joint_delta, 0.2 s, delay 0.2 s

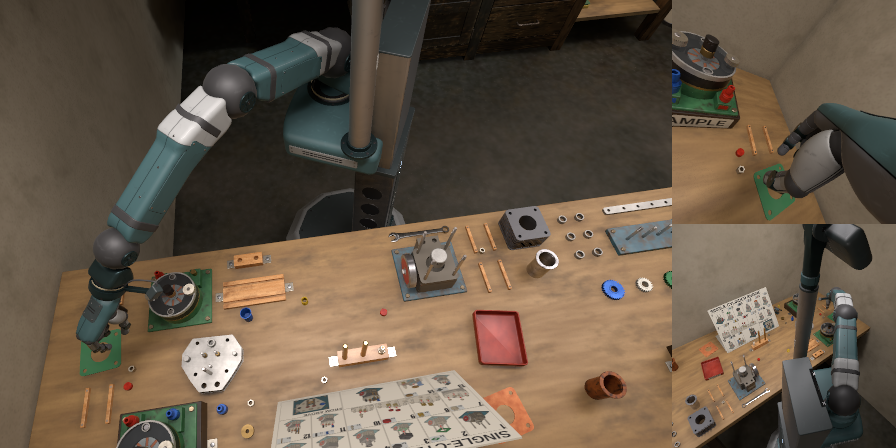R joints -71 64 52 22 0, 307 750 157, 3 9 -100, 34 94 9, 15, tips 15 26 124, 15 68 126, 6 44 74. Torso joints 674. Base. Camera -206 811 1014, 15 -47 -87, -95 -30 -1

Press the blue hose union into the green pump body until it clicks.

R499503494506495499t500500500i500500500m500500500 B500500578
